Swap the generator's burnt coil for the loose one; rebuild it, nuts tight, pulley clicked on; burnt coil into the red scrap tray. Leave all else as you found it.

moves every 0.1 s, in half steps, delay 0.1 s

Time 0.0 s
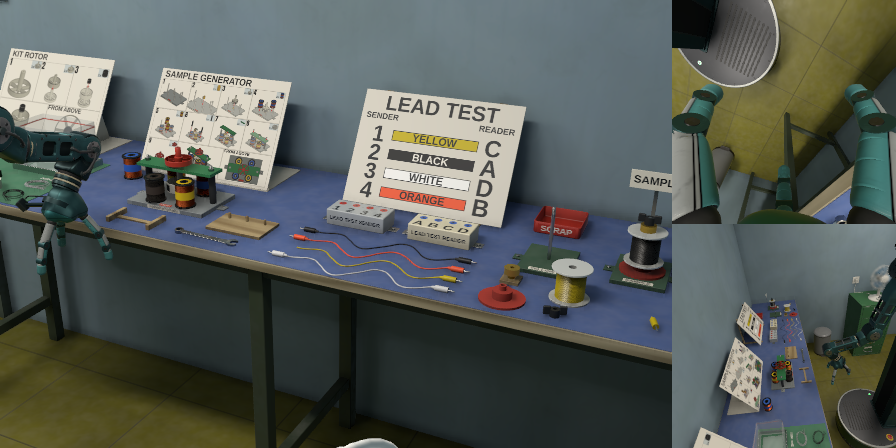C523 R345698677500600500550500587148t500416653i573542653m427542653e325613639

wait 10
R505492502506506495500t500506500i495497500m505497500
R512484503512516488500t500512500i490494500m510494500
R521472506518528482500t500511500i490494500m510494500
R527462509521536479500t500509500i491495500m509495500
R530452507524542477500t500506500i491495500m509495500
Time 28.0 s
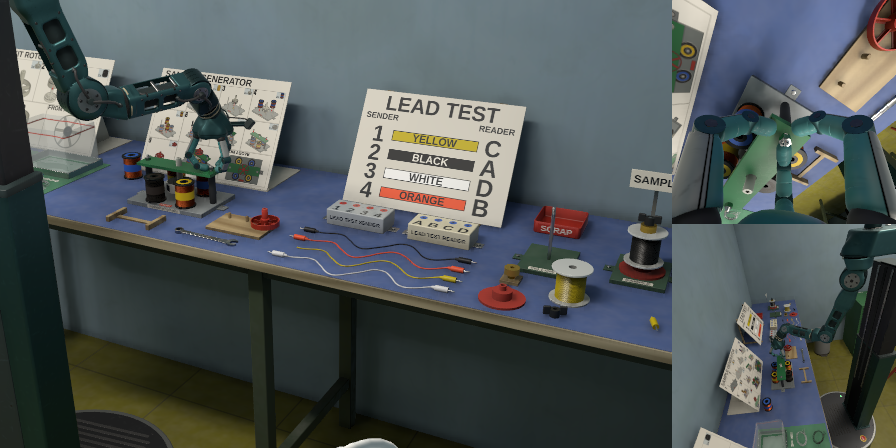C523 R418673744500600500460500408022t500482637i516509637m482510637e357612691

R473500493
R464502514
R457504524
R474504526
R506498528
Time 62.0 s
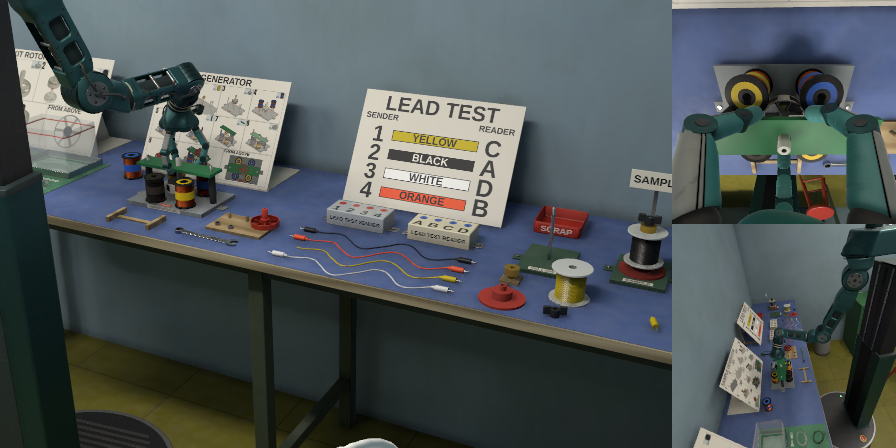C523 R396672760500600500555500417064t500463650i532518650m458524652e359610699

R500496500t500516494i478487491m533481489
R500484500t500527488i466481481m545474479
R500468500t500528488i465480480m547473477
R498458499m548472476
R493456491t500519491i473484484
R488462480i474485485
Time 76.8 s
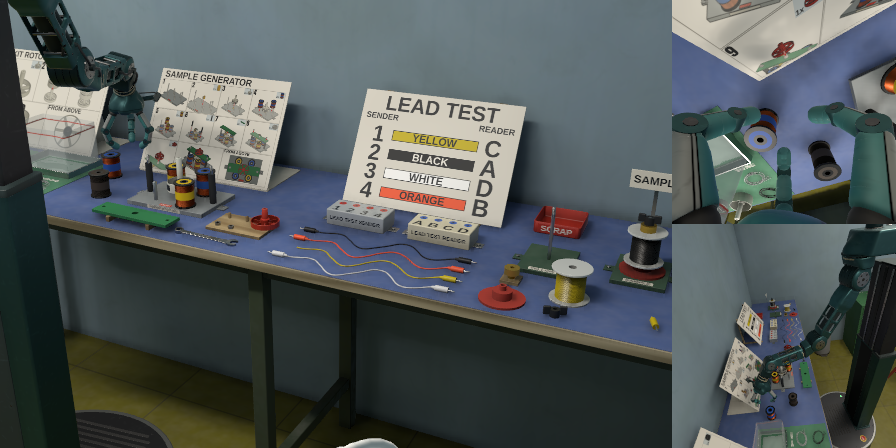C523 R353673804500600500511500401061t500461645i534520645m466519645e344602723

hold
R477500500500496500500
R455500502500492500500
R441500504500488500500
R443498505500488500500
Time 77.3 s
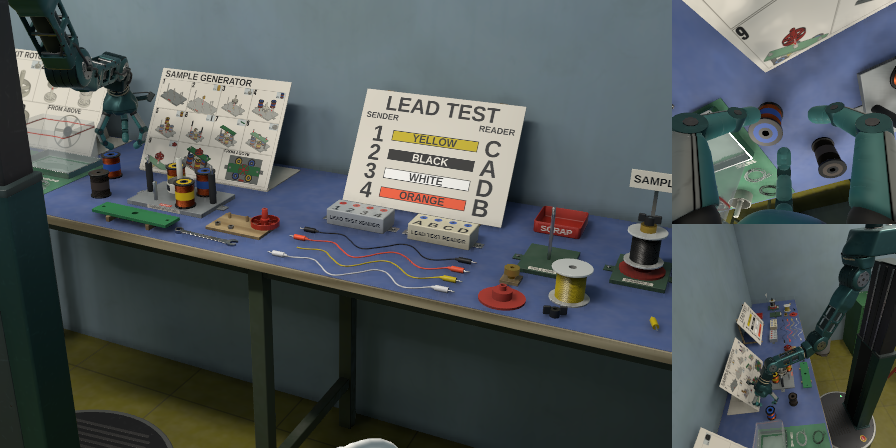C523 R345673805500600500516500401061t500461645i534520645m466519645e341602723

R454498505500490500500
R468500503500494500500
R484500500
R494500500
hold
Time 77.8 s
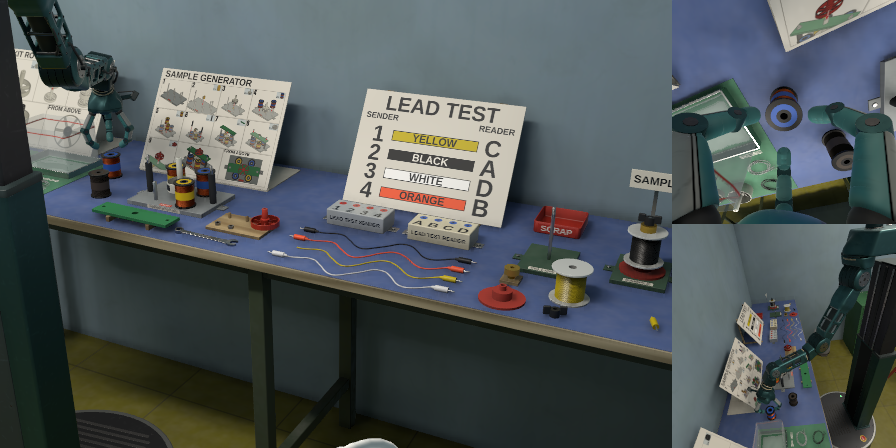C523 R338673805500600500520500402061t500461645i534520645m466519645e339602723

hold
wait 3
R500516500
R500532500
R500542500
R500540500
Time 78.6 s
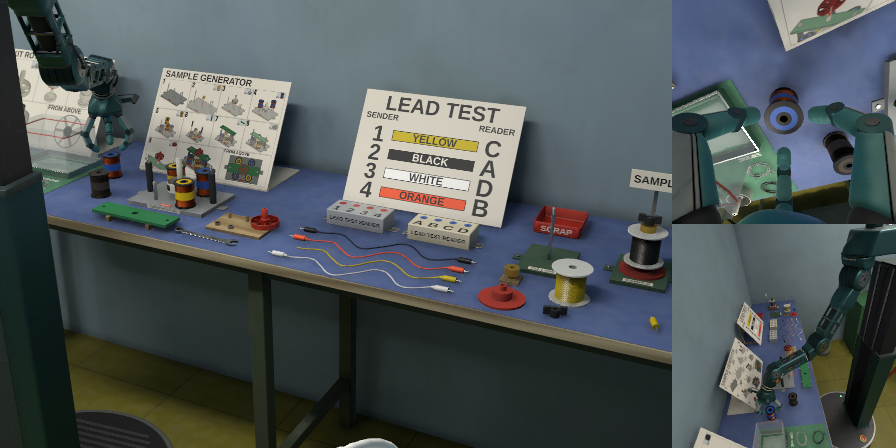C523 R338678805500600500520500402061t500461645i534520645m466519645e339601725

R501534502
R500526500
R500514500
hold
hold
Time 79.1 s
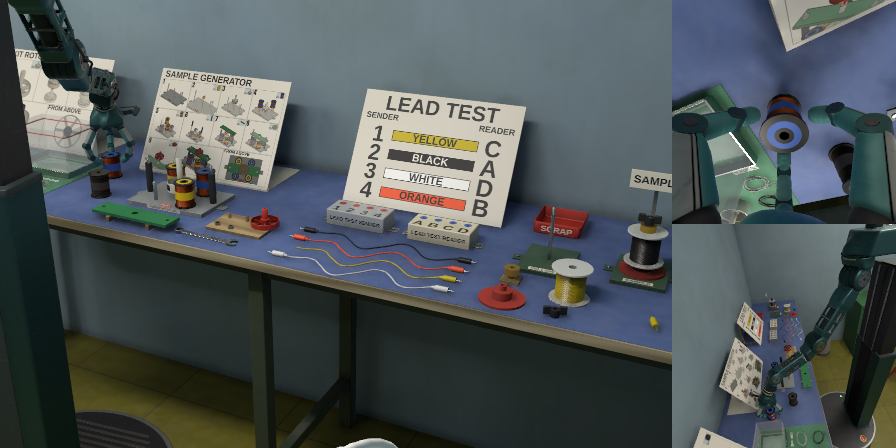C523 R338684805500600500520500402061t500461645i534520645m466519645e339599728

R500500500t500502497i497498496m502499496
Rt500507492i492496491m507496491
Rt500512492i490494492m510494492
Ri490495495m510494495
Rt500504501i499499500m501499500
Rt500501504i493496498m507496498
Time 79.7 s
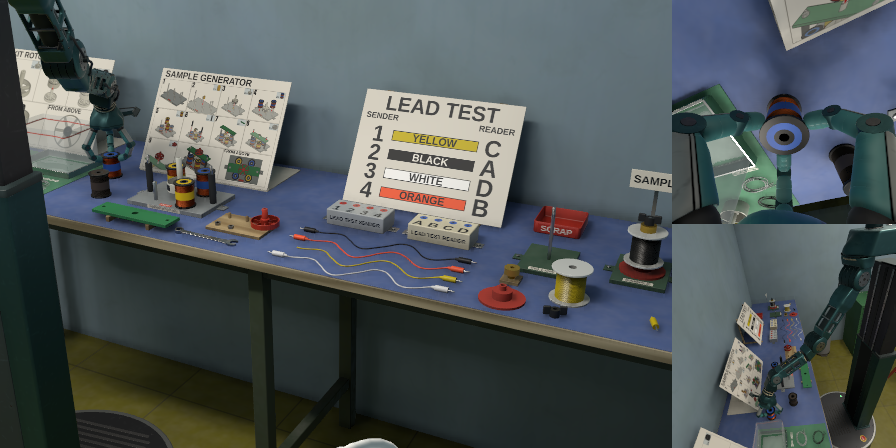C523 R338685805500600500520500402047t500469639i528516639m472516639e339599728

Rt500505501i488493494m512493494
Rt500508498i486492493m514492493
Rt500510494i485492490m515492490
Rt500512489i487493492m512493493
Rt500512487m511493493
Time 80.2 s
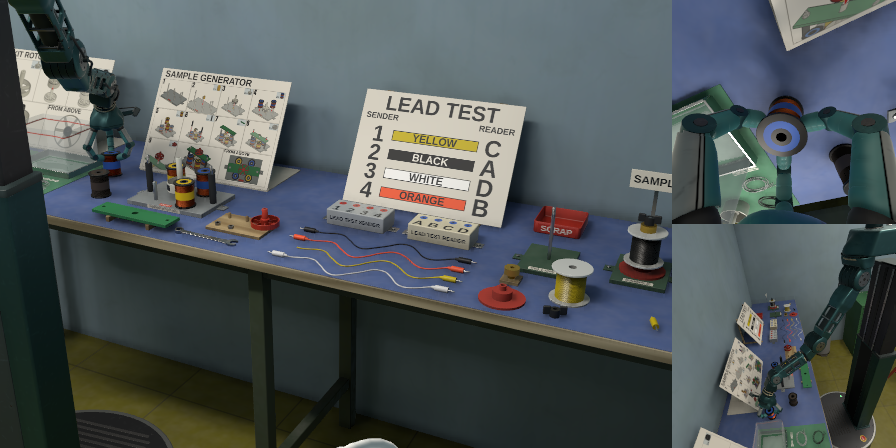C523 R338685805500600500520500402041t500469642i524514637m477513637e339599728

Rt500510490i489493493m510494494
Ri488493493
hold
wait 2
R500496500i489492493m510493494
Ri489492493m510493494
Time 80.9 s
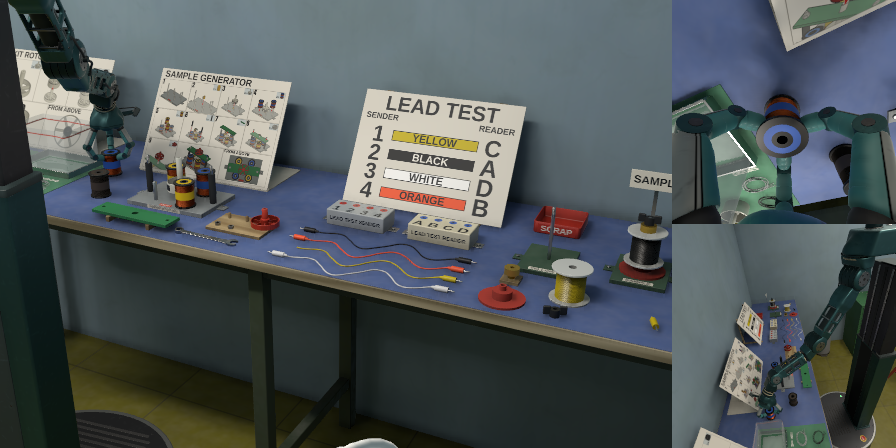C523 R338685805500600500520500402041t500469637i524514637m477514636e339599728

Ri489492493m510493494
Ri489492493m510493494
Ri489492493m510493494
R500486500500498500500i489491493m510492494
R500462500i489491493m510492494
R500442500500500500500i489491493m510492494
R502428499i489491493m510492494
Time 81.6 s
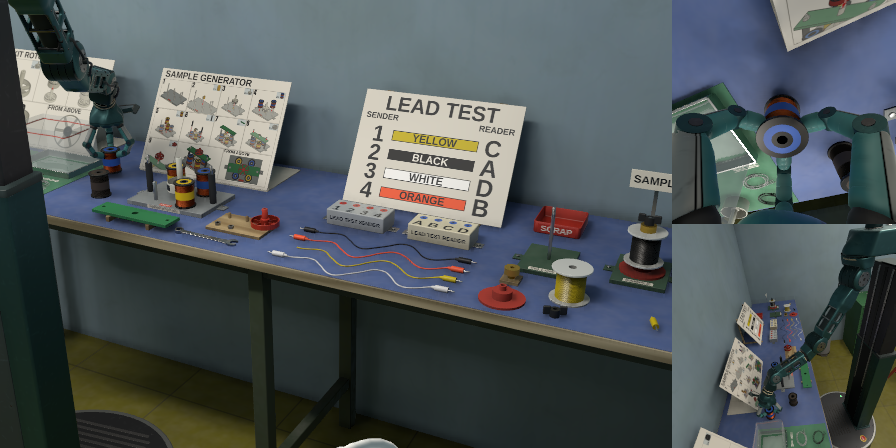C523 R338680806500600500521500402041t500469637i524514637m477513636e339601725

R509428487500504500500i489491493m510492494
R523432471500508500500i489491493m510492494
R541442447498514501500i489491493m510492494
R559452428500516500500i489490493m510492494
R567464413500518500500i490490493m510492494
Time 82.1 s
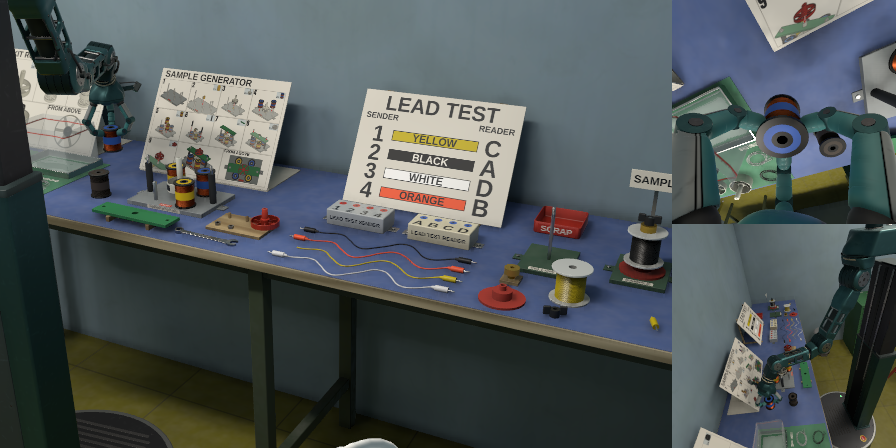C523 R344663798500600500514500401041t500469637i524514637m477513636e341608712

R570470408498518501500i490490493m510492494
R570472410498518501500i490490493m509491494
R570474410498518499500i490490493m509491494
R570478410498518499500i490490493m509491494
R572480409499518498500i490490493m509491494
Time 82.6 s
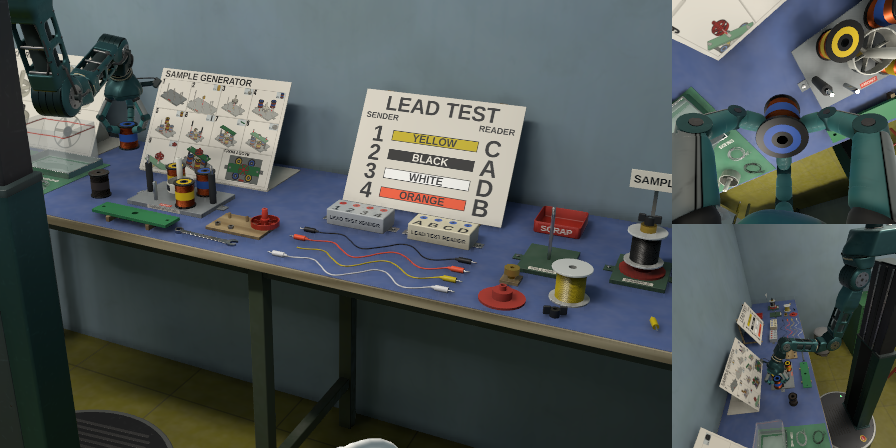C523 R361656775500600500498500400041t500469637i524514637m477513636e342614694

R572492409500518500500t500511494i490490493m509491494
R569510412498518501500i490490493m509491494
R555532429498516499500i490490493m509491494
R535552455499514498500i490490493m509491494
R518558476499510498500i490489493m509491494
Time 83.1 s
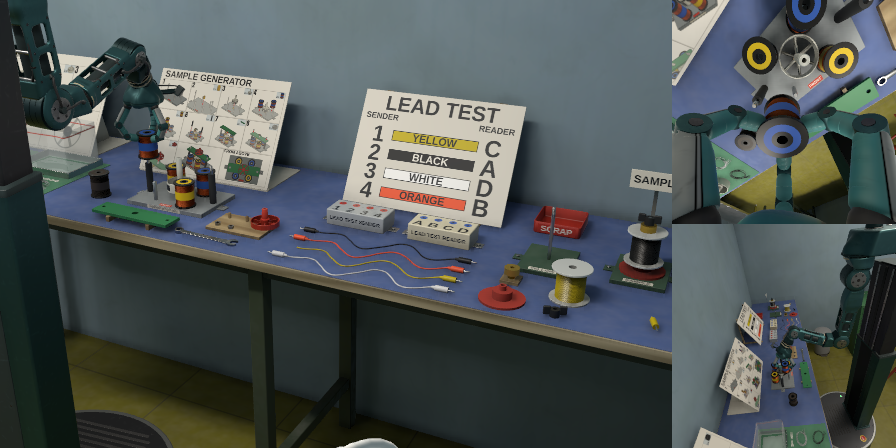C523 R377658754500600500483500401041t500469637i524514636m477513636e339615681

R508548492i490489493m509491494
R502528499i490489493m509491494
R500512500i490489493m509491494
Ri490489493m509491494
Ri490489493m509491494
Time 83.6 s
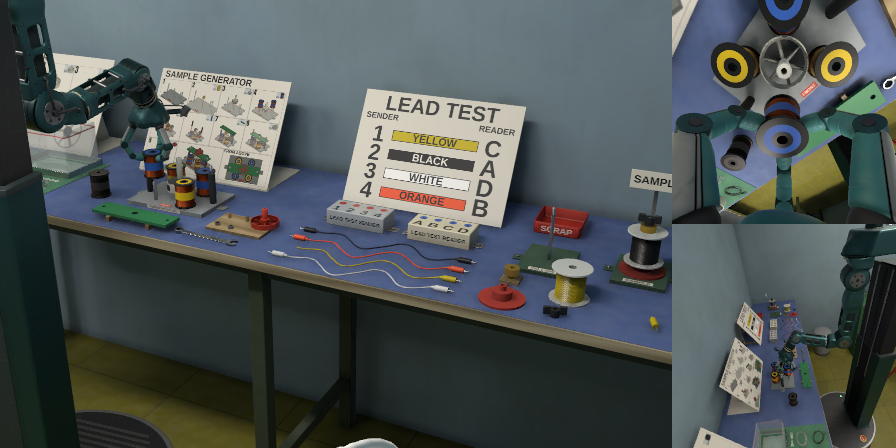C523 R379668752500600500480500402041t500469637i524514636m477513636e339615680

Ri490489493m508491494
Ri490489493m508491494
Ri490489493m508491494
Ri491489493m508491494
Ri491489493m508491494
Ri491489493m508491494
Ri491489493m508491494
Ri491489493m508491494
Ri491489493m508491495
Ri491489493m508491495
Ri491488493m508491495
R498500501i491488493m508491495
Ri491488493m508491495
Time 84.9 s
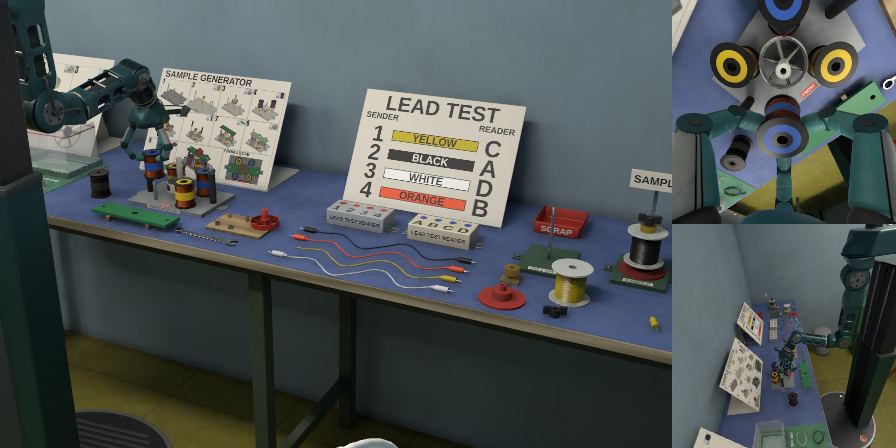C523 R379668752500600500480500402041t500469637i524514636m477514636e338615680

R500498500i491488493m507491495
R499498498i491488493m507490495
R499504496i491488493m507490495
R498514494i491488493m507490495
R499528496i491488493m507490495
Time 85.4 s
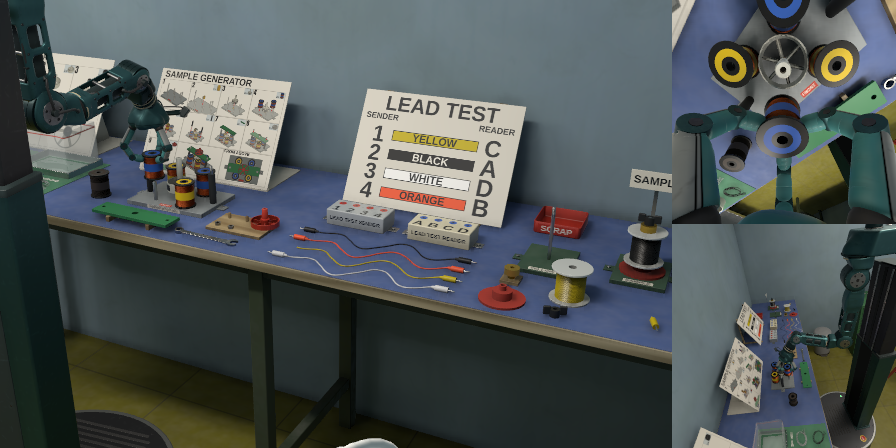C523 R379669752500600500480500402041t500469637i524514636m477514636e338615679

R499538498i491488493m507490495
R500540500i491488493m507490495
R500540500i491488493m507490495
R500538500i492488493m507490495
R500532500500500500500i492488493m507490495
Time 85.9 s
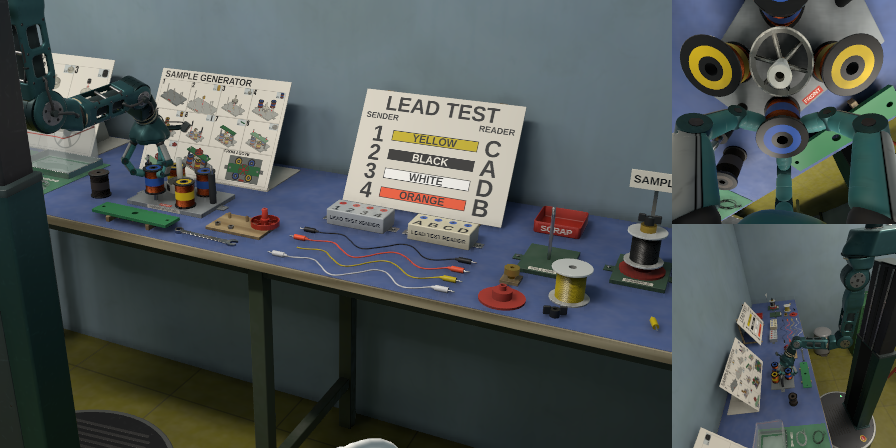C523 R379680751500600500480500402041t500469637i524514636m477514636e338615679

R500518500i492488493m507490495
Ri492488493m507490495
Ri492488494m507490495
Rt500512494i492488494m507490495
Rt500509495i492493495m506494496
R500500500t500503499i498497499m502497499
Rt500499501i501500500m500500501
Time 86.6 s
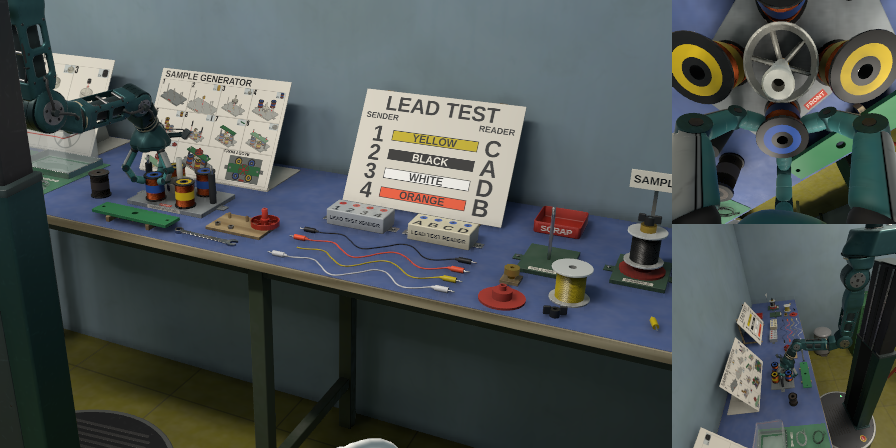C523 R379682751500600500480500402041t500469637i525514636m476514636e338615680

Rt500499502m499500500
Rt500499502i501501500m499501500
Rt500498503i502501499m498501499
Rt500495507i506503506m494503504
Rt500495506i507504507m492505507
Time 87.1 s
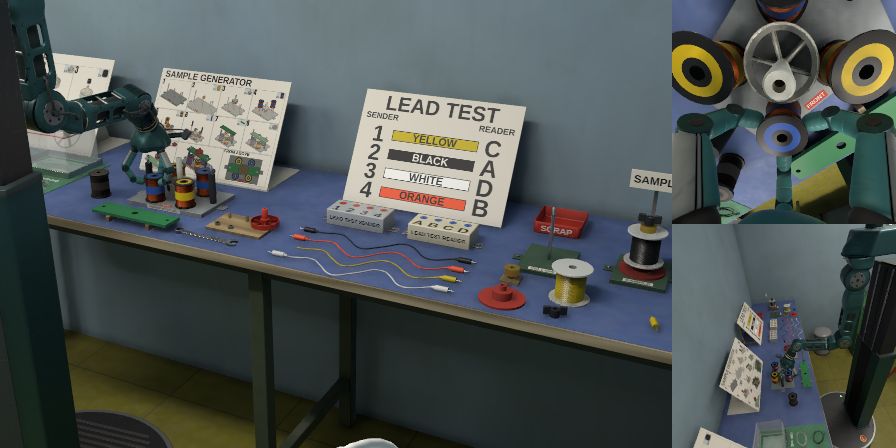C523 R379682751500600500480500402050t500464642i529516638m473516638e338615680

Rt500497503i506503507m493504507
R498500499t500500499i501501502m497502503
Rt500501498m501500500
Rt500502497
Rt500500499
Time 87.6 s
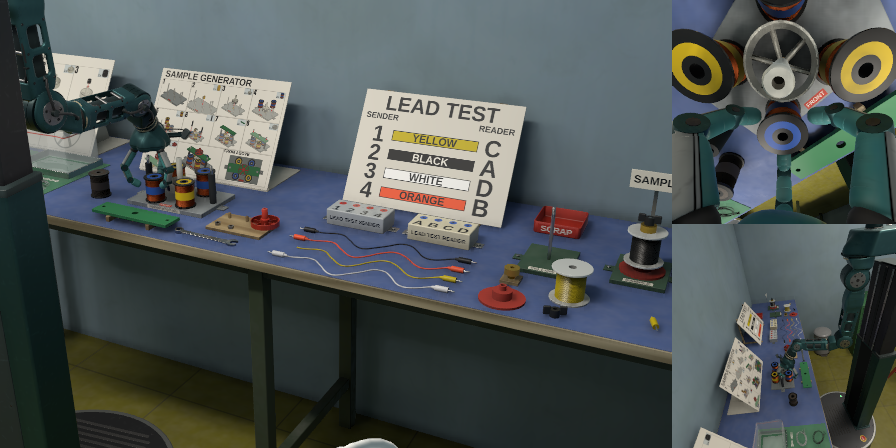C523 R378682751500600500480500402059t500463643i533519644m467519644e338615680

hold
Ri499500499
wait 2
R500482500
R500462500
R500450500
R500448500
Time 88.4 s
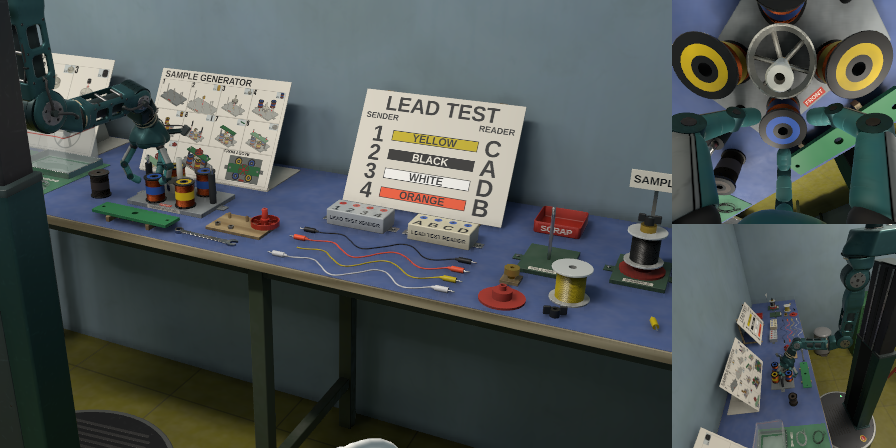C523 R378677751500600500480500402058t500462643i532519643m467519644e338615679

R500446500
R499448498500498500500t500498502i503502504m498501503
R498460484500488500500t500492509i508504510m493504509
R495476468498474501500t500487508i512507508m488507508
R490498451498462501500t500486506i511507505m488507505
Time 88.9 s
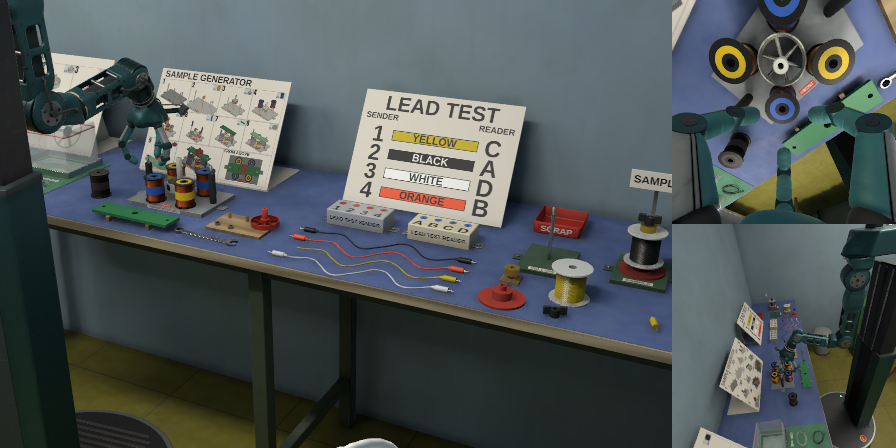C523 R378665749500600500485500401071t500457649i538522650m462522650e337616678

R488518441498454501500
R487530437500450500500
R488536441501450502500
R488542443500450500500
R490546449498450501500
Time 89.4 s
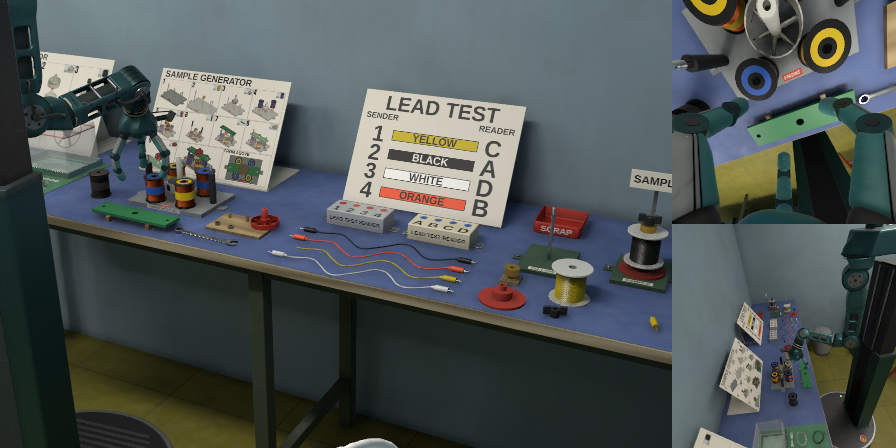C523 R375671735500600500526500404092t500445653i547527653m453527653e331615672

R493548458498454501500
R497546474500462500500
R498536486500476500500
R499524496
R500512500
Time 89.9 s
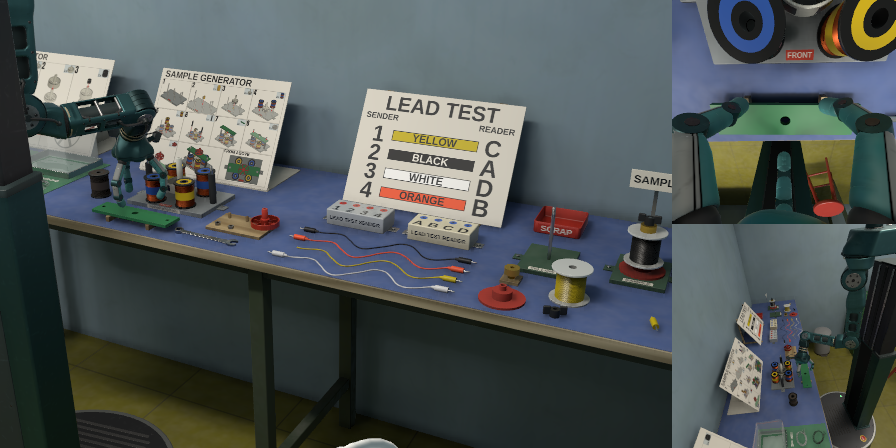C523 R373682727500600500556500417093t500445653i547527653m453527653e331615673

R500504500
hold
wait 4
R501508498500502500500
R501516498500504500500
R501526498500504500500
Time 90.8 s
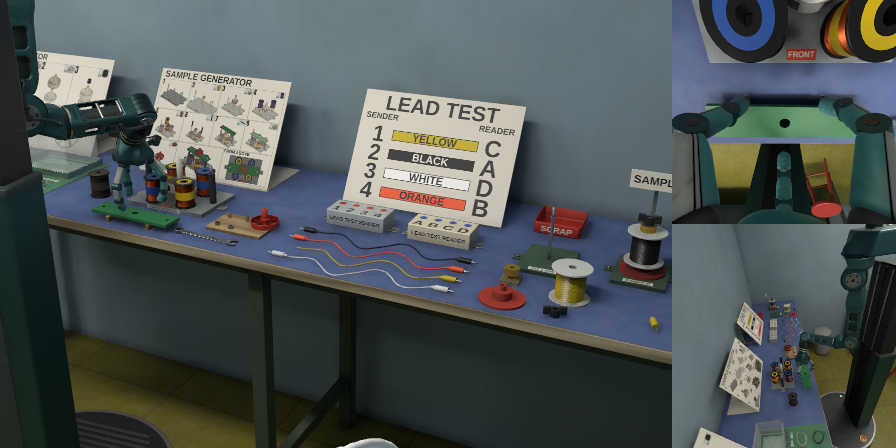C523 R373684726500600500555500416093t500445653i547527653m453527653e331615673

R500534500
R500536500
R500528500
R502516499
hold
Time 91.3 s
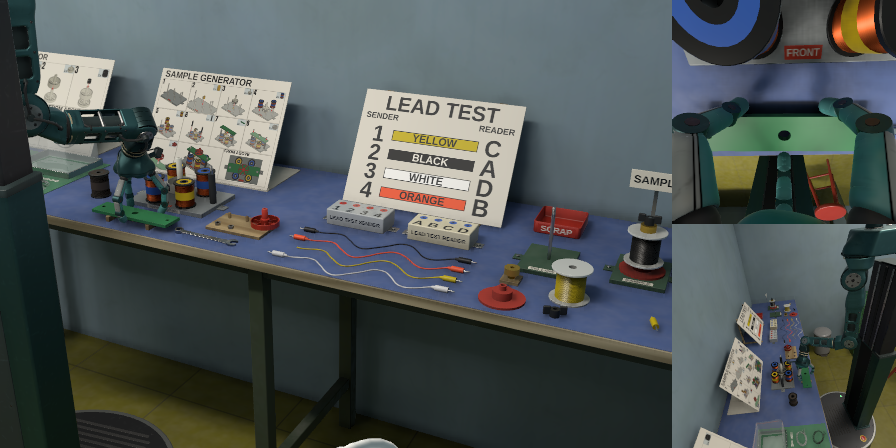C523 R373691726500600500554500416093t500445653i547527653m453527653e332615674

R500500500
Rt500502500i498499500m502499500
Rt500508500i493496500m507496500
Rt500511498i490494497m510494498
Rt500512495i490494494m510494495
Rt500503498i497498499m503498499
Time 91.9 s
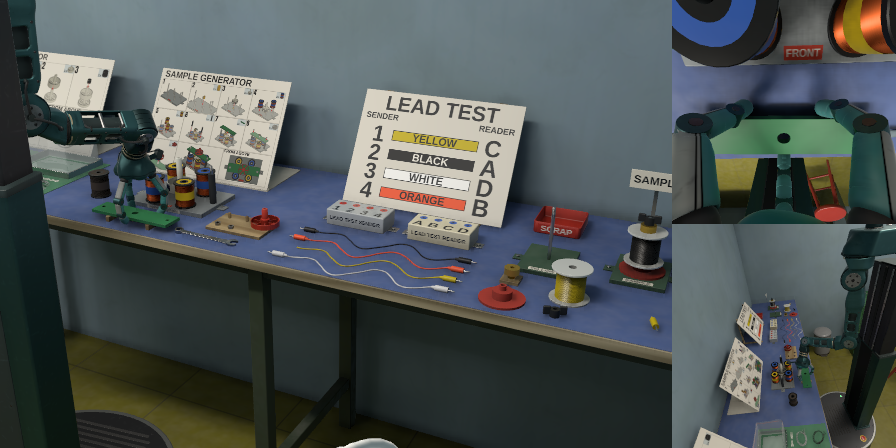C523 R373692726500600500554500416076t500454652i539523651m459524652e332615674

Rt500506501i492495501m510494500
Rt500512500i484491499m519489498
Rt500516498i479488496m524486495
Ri481489495
Rt500514496i480488493m528484492
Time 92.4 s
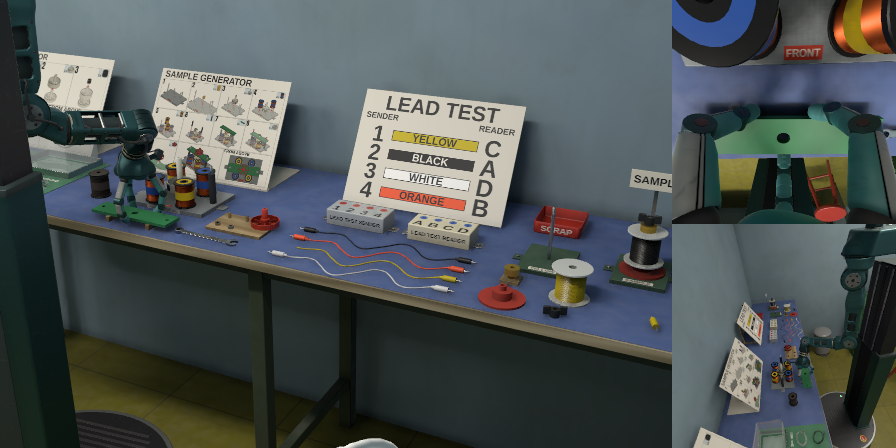C523 R373692726500600500554500416067t500462651i534520651m459524652e332615674

Rt500512497i481489494m527484493
Ri481490494
Ri481490494
R500498500i482491494
R500488500i482491494
R501474502i482492494
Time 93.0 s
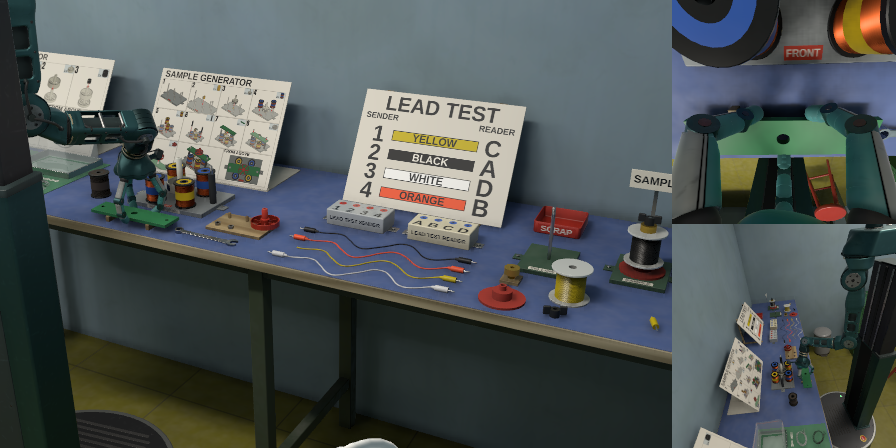C523 R373691726500600500554500416065t500464651i532518651m458524652e332615674

R505452509i482492494
R511434518i482493494
R525426537500498500500i482493494
R536426554i482494494
R545434571i482494494
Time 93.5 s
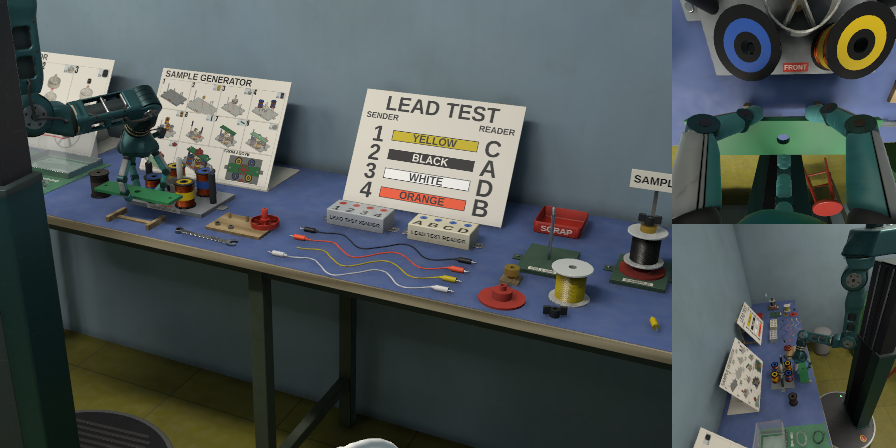C523 R378675733500600500554500416064t500464651i532518651m458524652e336616677

R548442576i481494494
R551450579i481495494
R551454579500498500500i481495494m528485492
R548462576i481496494m528485492
R542474567i481496494m528485492
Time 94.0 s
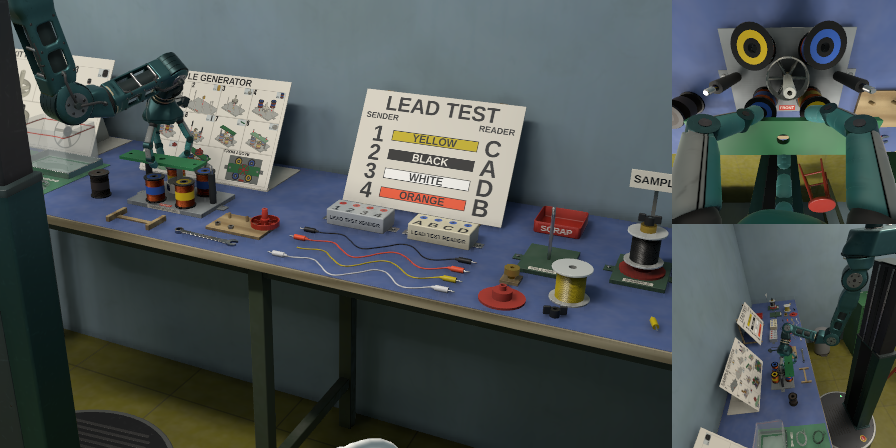C523 R391662753500600500555500416064t500464651i532518651m458524652e353612693

R530494550i481496495m528485492
R521510531i481497495m528485492
R510516514t499509498i481497495m528485492
R503510503i481497495m528485492
Ri481497495m528485492
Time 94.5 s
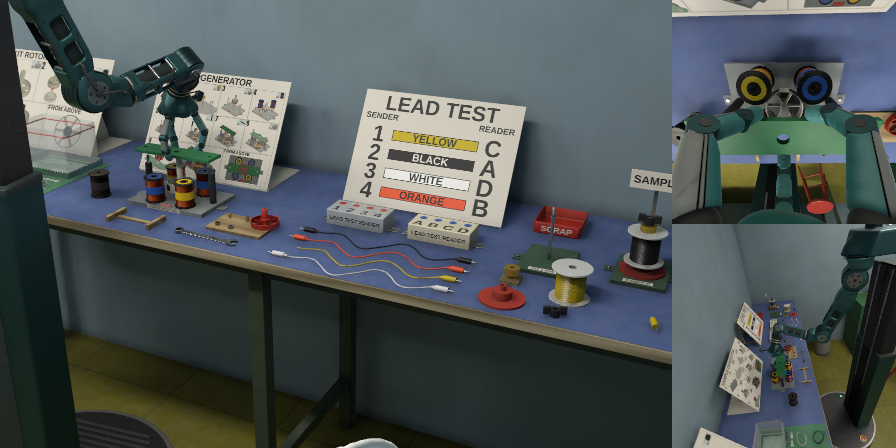C523 R396664761500600500555500416064t500464651i532518651m458524652e359610699

Ri481498495m528485492
R500500500i481498495m528485492
Ri481498495m528485492
Ri481498495m528485492
Rt499509498i481499495m528485492
Rt499508498i481499495m528485492
Rt499508498i481499495m528485492
Rt499508497i481499495m528485491
Rt499508497i481500495m528485491
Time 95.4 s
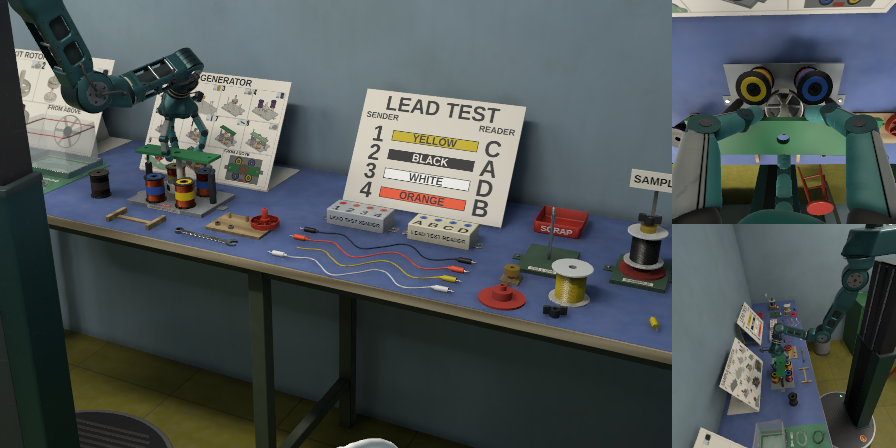C523 R396664760500600500555500416064t500464651i532518651m458524652e359610699

R500500500t499508498i481500496m528485492
R502504499499498502500t499508498i481500495m528485492
R502506499497498505500t499508498i481500495m528485492
R502508501t499508498i481500495m528485492
R502512499t499508498i481500495m528485492
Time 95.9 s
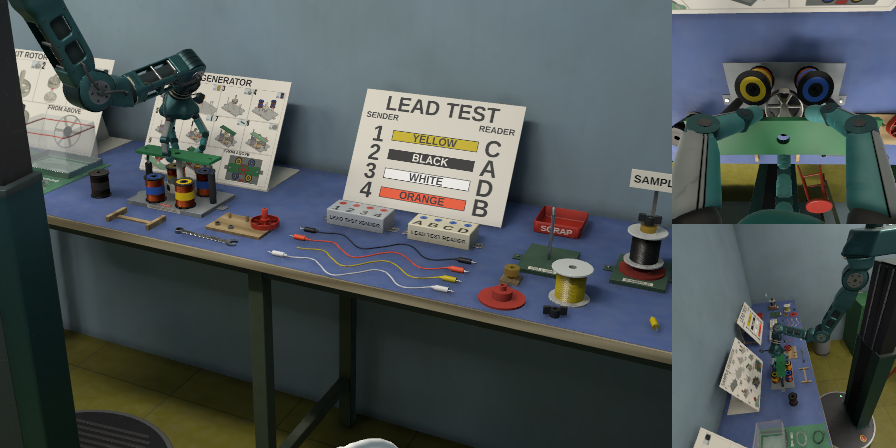C523 R396665760498600499556500417065t500463651i532518651m458524652e360609700

R500512500t499508498i481500495m528485492
R500510500t499508498i481500495m528485492
R500510500t499508498i481500495m528485492
R500512500t499508498i481500495m528485492
R500512500t499508498i481500495m528485492
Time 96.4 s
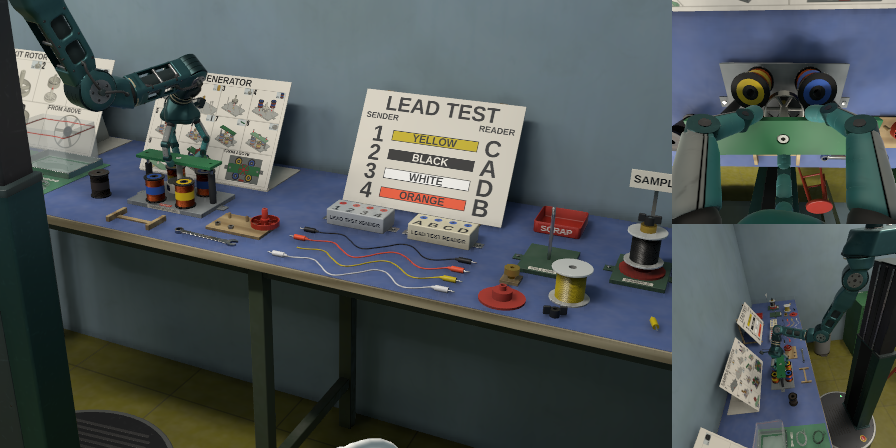C523 R396668760498600499556500417065t500463651i532518651m458524652e360609700

R500510500t499508498i481500495m528485491
R500510500t499508498i481500495m528485491
R500512500t499508498i481500495m528485491
R500512500t499508498i481500495m528485492
R500510500t499508498i481500496m528485492
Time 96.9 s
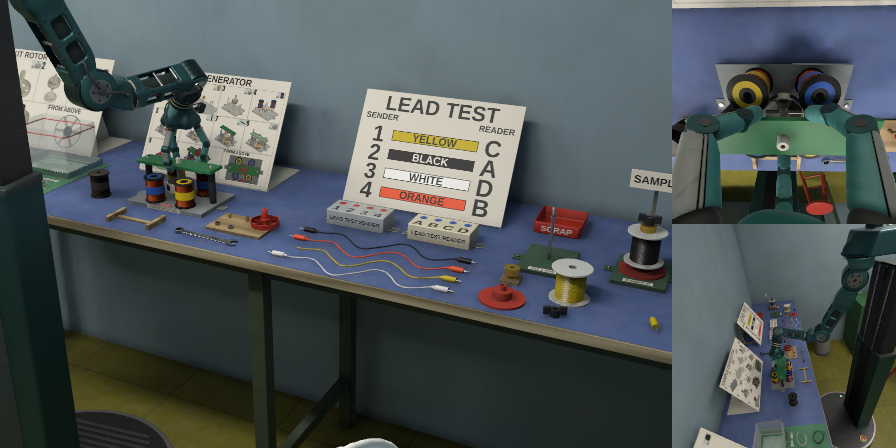C523 R396671761498600499556500417065t500463651i532518651m458524652e360609700

R500510500t499508498i482500496m528485492
Rt499508498i481500496m528485492
R500500500t499508498i481500495m528485492
Rt499508498i481500495m528485492
Rt499508498i481500495m528485492
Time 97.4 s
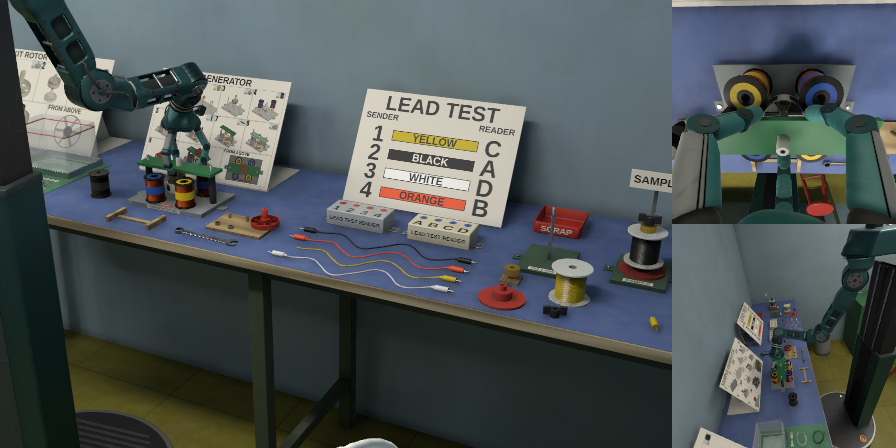C523 R396673761498600499556500417065t500463651i532518651m458524652e360609700

Rt499504499i490498498m516491497
Rt500501500i499500500m502499500
Rt500499501i501500501m499500500
R500500500498500501500t500498501i501501501m499500500
Rt500498501i502501501m499500500
Rt500497500m499501500
Rt500490500i509505501m496502500
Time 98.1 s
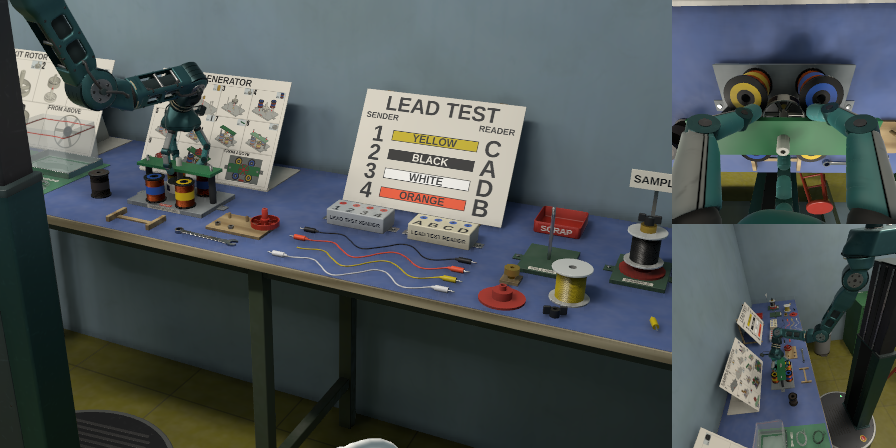C523 R396673761498600498556499417071t500460653i534520652m455526652e360609701

Rt500488500i512507500
Ri510505500m498501500
Rm501499500
Ri501501500m502499500
Rt500499500m502499500
hold
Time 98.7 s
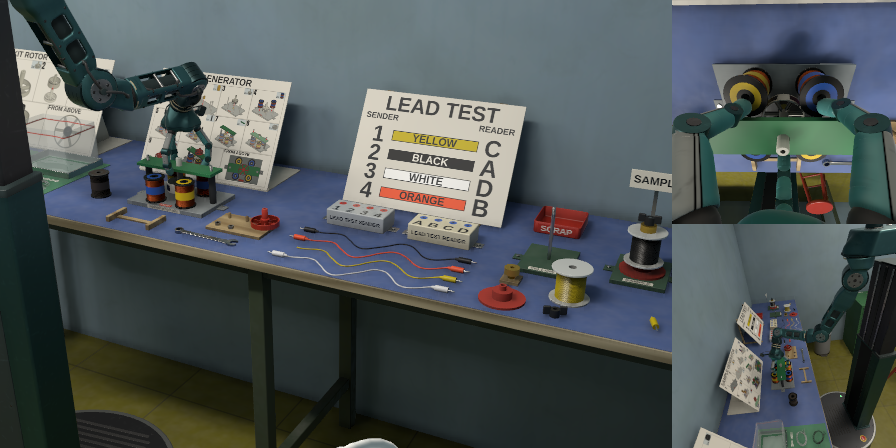C523 R396673760498600498556499417088t500448653i545526653m454527652e360609701

hold
R500482500
R501460498t500503500i498499500m502499500
R507446488t500508499i493496499m507496500
R515446471500502500500t500512494i490494494m510494495
R531462446t500512490i490494491m510494492
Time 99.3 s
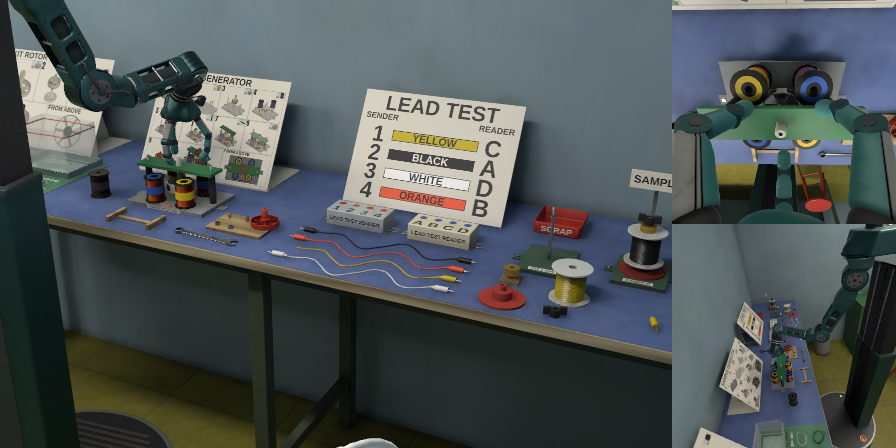C523 R398663758498600498555499417073t500456651i539522651m460523651e360609699

R545486423500502500500t500511487i490494486m510494487
R552508411502504499500t500512489i490494489m511494488
R553520406t500509494i490494493m510494492
R553528406499502498500t500505498i491495498m509495497
R552534411498502499500i491495500m509495500
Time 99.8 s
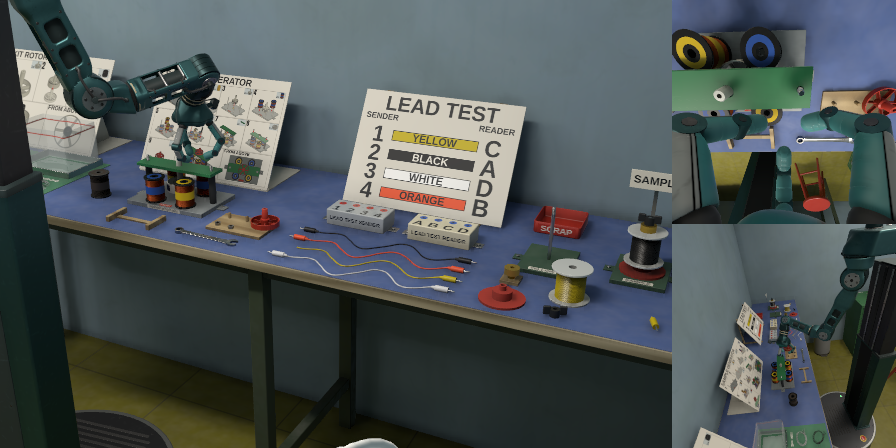C523 R410665736499600500553501415037t500473637i523513636m476514637e362611690

R551542413t500502500i496497500m505497500
R550550418499504498500t500505500i496498500m505497500
R544562426t500506500
R535570438
R522568461499502498500t500504500
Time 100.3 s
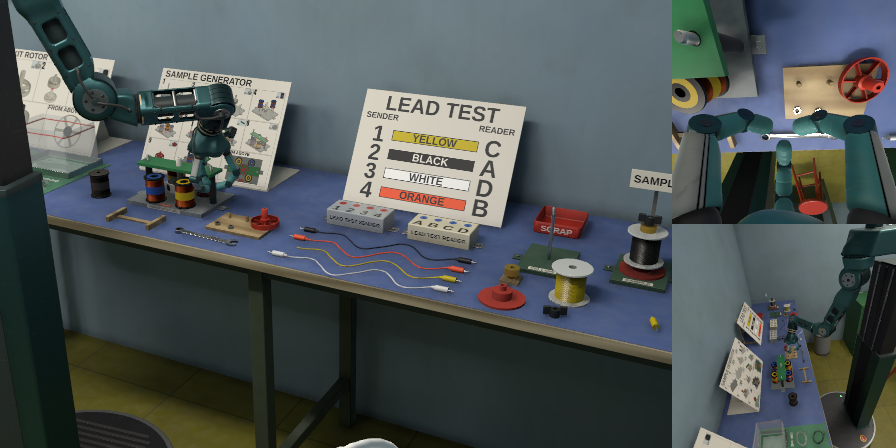C523 R422679716499600500551500414023t500478637i517510637m484510637e368609685

R513560480t500501499i496498498m504498498
R504542493t500501500i499500500m500500499
R501524498t500501500m499500500
R500512500
hold
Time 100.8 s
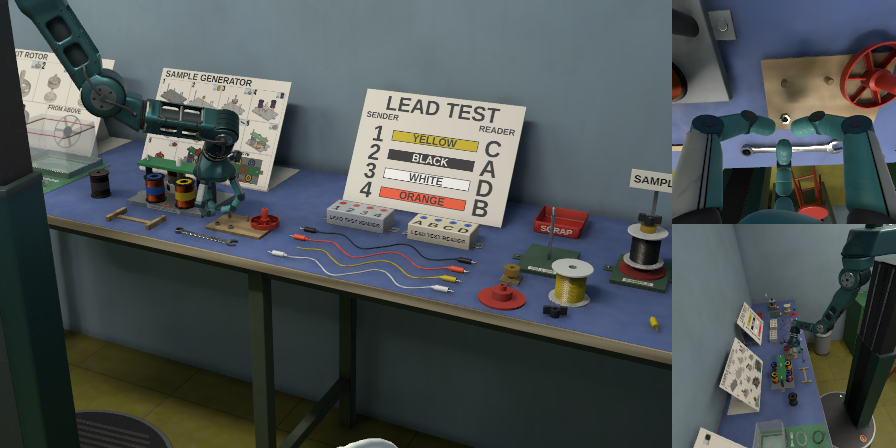C523 R423689713500600500551500414020t500481636i516509636m484509636e372608685

hold
hold
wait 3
R498516501
R500530500
R500536500
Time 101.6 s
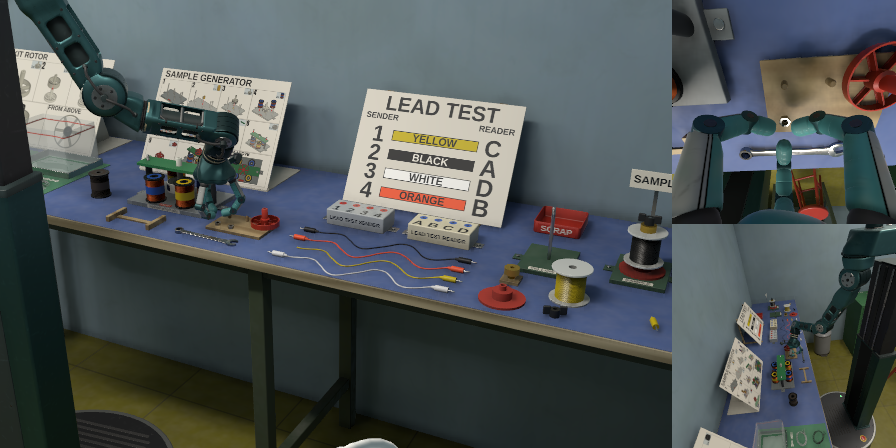C523 R423692713500600500551500414021t500481636i516509637m484509636e373607685

R500530500
R500518500
R500506500502500499500
hold
Rt500503500i498499500m502499500
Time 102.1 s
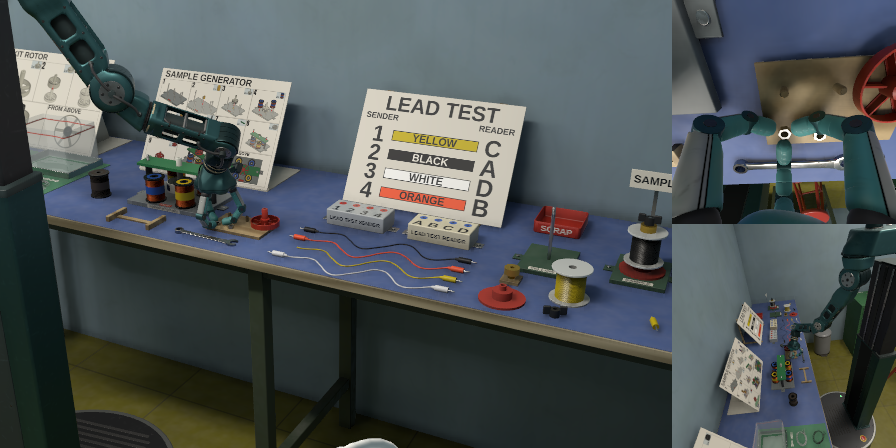C523 R423696713500600500551500414020t500481636i516509636m484509636e376606686

Rt500505500i496498500m504498500
hold
Rt500504500i496498500m504498500
Rt500499500i499500500m501500500
Rt500505496i492495494m508495494
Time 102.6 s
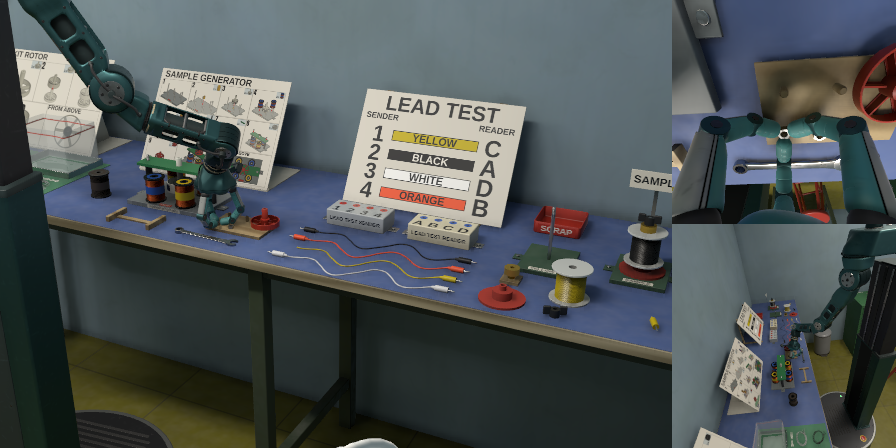C523 R423696713500600500551500414011t500486636i512507636m488507636e376606686

Rt500512491i484491486m516491486
Rt500515489i481489483m519489483
R500500500t500513491i482490484m517490485
Rt500512491i483490485
Ri484491486m516491487
Rt500511492i485491487m515491487
Rt500510493m514492488
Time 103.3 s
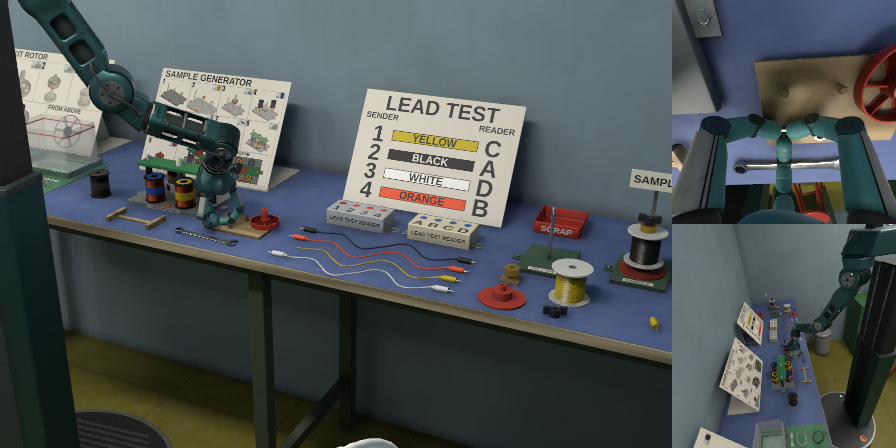C523 R423696713500600500551500414008t500488635i510506635m489506635e376606686

R500498500i486492488
R500480500t500509493m513492489
R499458502
R487438514500494500500
R471430531500488500500i487492489
R452434551500484500500
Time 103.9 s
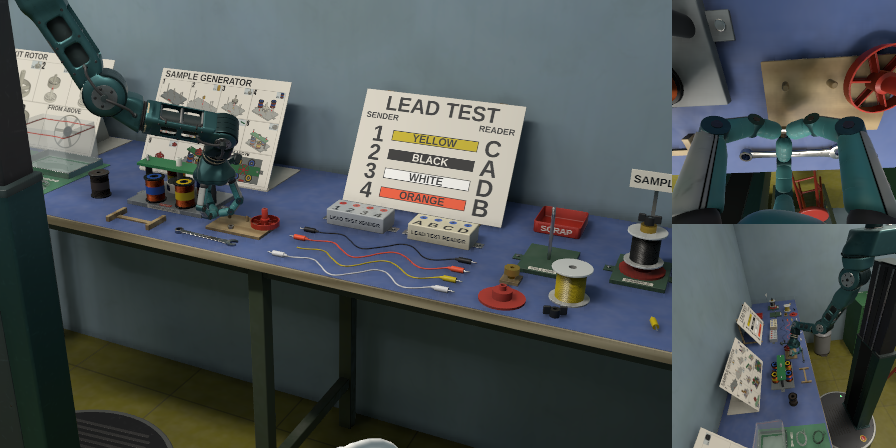C523 R422687715500600501553500415008t500488635i510506635m489506635e368609685

R436446568498482501500
R428458576498482501500
R425464581501482502500
R424468579501482502500
R425468581501482502500
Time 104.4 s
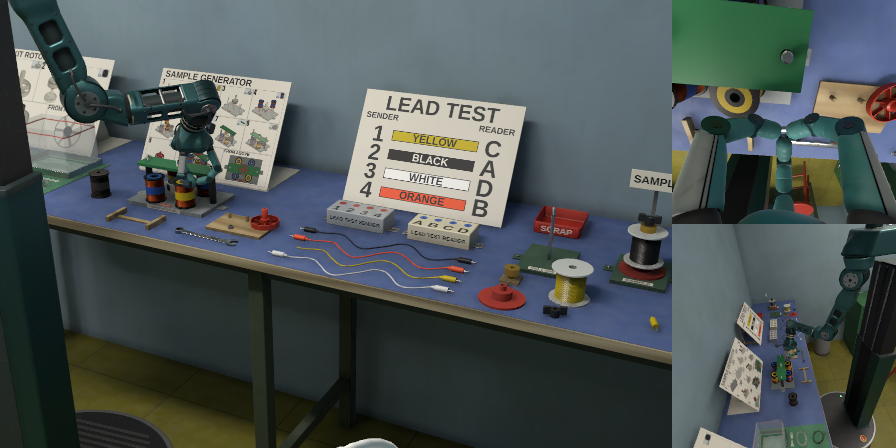C523 R405674733500600500565500424008t500488635i510506635m489506635e357612689

R424470579502482501500
R424470579502482501500
R424470579501480502500
R427468581500482500500
R428474578502482499500
